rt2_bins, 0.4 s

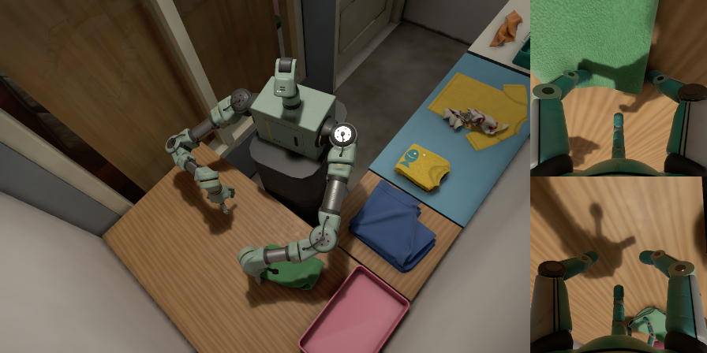R 386 -192 879, 0 -1 -100, -30 95 -1, 68, tips 0 -42 147, 36 21 147, -36 21 147. L 557 72 805, -4 -9 -100, 78 62 -9, 90, tips 0 53 147, 46 -26 146, -46 -26 147. Base. Camera 674 439 2204, -32 -35 -88, -50 85 -16

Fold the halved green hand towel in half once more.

0 128 128 128 128 128 128 134 128 128 128 128 128 128 128 128 128 125 129 128 128 128 128 114 128 122 128 124 130 128 133 131 128 128 128 128
